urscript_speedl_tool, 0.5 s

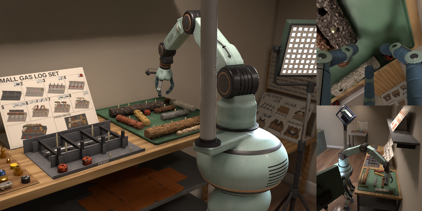R 36 543 1994, -7 97 25, 36 -21 91, 42, tips 0 -29 147, 25 15 147, -25 15 146. Base. Camera 636, 1 30 95, 100 -3 0

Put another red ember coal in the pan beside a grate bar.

speedl(in_tool([-0.010, 0.161, 0.092, -0.06, 0.07, 0.68]), a=5)
rq_move(179)
set_thumb([0.000, 0.000, 0.000])
set_index([0.000, 0.000, 0.000])
set_middle([0.000, 0.000, 0.000])
set_base([0.000, 0.000, 0.000])
